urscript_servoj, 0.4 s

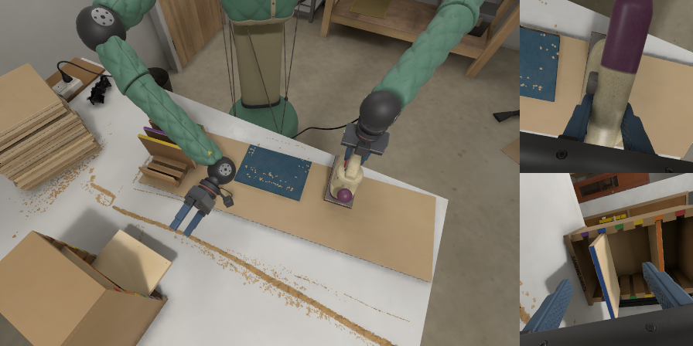R joints 91 27 -127 78 12 -80 -145, 1050 -303 932, 80 -58 -14, 11 -8 99, 89. L joints 93 39 -101 86 -87 81 -159, 897 222 990, 0 0 -100, 42 91 0, 34. Torso joints 717. Base. Camera 1306 -76 1669, -49 1 -87, 8 100 -3
servoj([1.5885, 0.4737, -2.2086, 1.3616, 0.2108, -1.4041, -2.5305]) # right
rq_move(48) # right
servoj([1.6273, 0.6761, -1.7636, 1.4947, -1.5225, 1.4121, -2.7675]) # left
rq_move(175) # left
set_torso([0.717])
set_base([0.000, 0.000, 0.0000])

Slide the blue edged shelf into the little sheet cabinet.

servoj([1.5648, 0.4884, -2.2229, 1.3142, 0.1760, -1.4047, -2.5070]) # right
rq_move(124) # right
servoj([1.6317, 0.6762, -1.7621, 1.4957, -1.5203, 1.4183, -2.7693]) # left
rq_move(198) # left
set_base([0.000, 0.000, 0.0002])
